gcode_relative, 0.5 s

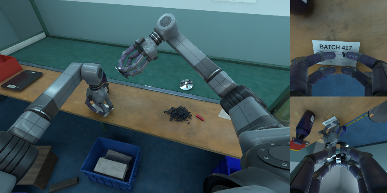R 664 -220 274, 3 79 -61, -99 -5 -11, 4, tips 22 -12 175, 22 11 175, -22 12 174, -22 -10 174. L 727 -60 3, 2 8 -100, -82 -56 -6, 25, tips 22 27 160, 22 -17 156, -22 -17 156, -22 17 156. Camera 122 -38 640, 64 -34 -69, -47 -88 0

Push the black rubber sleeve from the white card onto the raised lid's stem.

T1 G91 G1 X0.1 Y0.2 Z0.0 A0.0 B0.0 C0.0 S0.0
T2 G91 G1 X0.1 Y-0.1 Z1.5 A-3.8 B1.3 C-0.3 S25.4
T2 M100 (thumb) 0.1 -9.5 -4.0
